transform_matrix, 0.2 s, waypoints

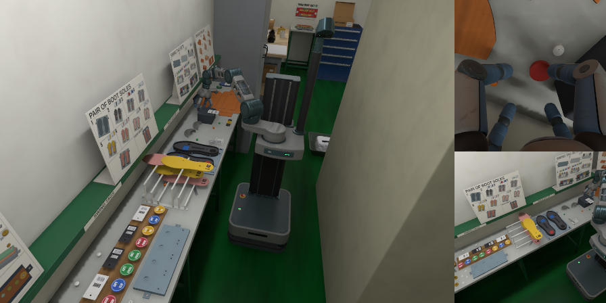R -279 -573 896, 12 -17 -98, 98 -16 15, 76, tips 0 -48 158, 47 0 158, 0 47 157, -47 0 158. Base. Camera 1645 -35 1855, -82 -13 -56, -20 98 5
matrix: 0.177 0.977 0.120 -0.279 0.973 -0.155 -0.169 -0.573 -0.146 0.147 -0.978 0.896; gripper: 0.076; thumb: 0.000 -0.048 0.158; index: 0.047 0.000 0.158; middle: 0.000 0.047 0.157; ring: -0.047 0.000 0.158
base: 0.000 0.000 0.000

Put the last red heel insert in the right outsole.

matrix: 0.177 0.977 0.118 -0.260 0.974 -0.156 -0.167 -0.574 -0.144 0.144 -0.979 0.884; middle: 0.000 0.048 0.158
